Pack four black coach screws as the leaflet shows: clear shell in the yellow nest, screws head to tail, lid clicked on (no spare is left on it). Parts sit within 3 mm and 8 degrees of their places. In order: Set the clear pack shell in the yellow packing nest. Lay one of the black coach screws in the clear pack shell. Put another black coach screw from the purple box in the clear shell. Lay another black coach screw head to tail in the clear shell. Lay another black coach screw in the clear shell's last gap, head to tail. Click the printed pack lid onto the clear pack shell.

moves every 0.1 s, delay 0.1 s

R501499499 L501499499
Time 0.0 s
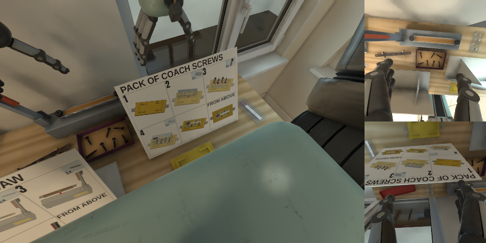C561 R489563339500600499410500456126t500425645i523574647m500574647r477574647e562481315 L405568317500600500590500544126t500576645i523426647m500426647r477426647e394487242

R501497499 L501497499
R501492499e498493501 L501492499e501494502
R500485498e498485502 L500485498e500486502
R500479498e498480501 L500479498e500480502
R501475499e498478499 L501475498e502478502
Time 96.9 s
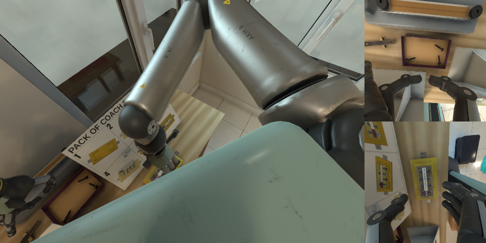C561 R481642283500600500581500442072t500454644i523544647m500544647r477544647e514537339 L390633255500600500556500583011t500515629i523398629m500486631r477397629e361541192

done
